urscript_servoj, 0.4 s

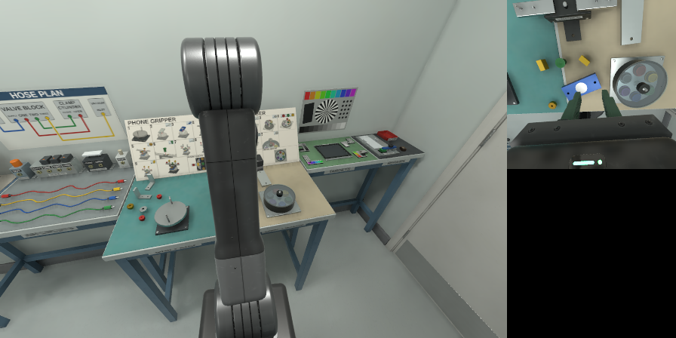R joints -5 27 95 0 58 -5, 493 -31 124, 0 -1 -100, 18 -98 1, 39. Torso joints 446. Base. Camera -83 -7 648, 79 -6 -62, -8 -100 0
servoj([-0.0827, 0.4656, 1.6635, -0.0073, 1.0111, -0.0930])
rq_move(165)
set_torso([0.446])
set_base([0.000, 0.000, 0.0000])

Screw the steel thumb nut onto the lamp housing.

servoj([-0.3134, 0.4730, 1.6509, -0.0017, 1.0157, -0.0683])
set_base([0.000, 0.000, 0.0001])
